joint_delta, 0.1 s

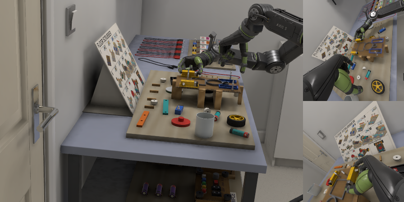R joints 35 26 -28 80 89 -41 27, 600 -70 935, -1 96 -29, 100 1 -2, 41, tips 15 8 124, 15 83 125, 6 45 63, -10 43 55, -22 42 51. L joints 98 65 -85 114 95 -63 5, 456 205 1045, 0 0 -100, -70 71 0, 50, tips 15 -3 124, 15 -91 125, 6 -44 74, -10 -41 66, -22 -39 60. Torso joints 408. Base. Camera 598 1779 1453, 8 -94 -34, -99 -10 6

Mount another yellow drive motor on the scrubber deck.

R485493515494525507471485t501519499i501482498m500500500r500500500l500500500 L500500500500500500500501i500499500m500500500r500500499l500500500 B500500500
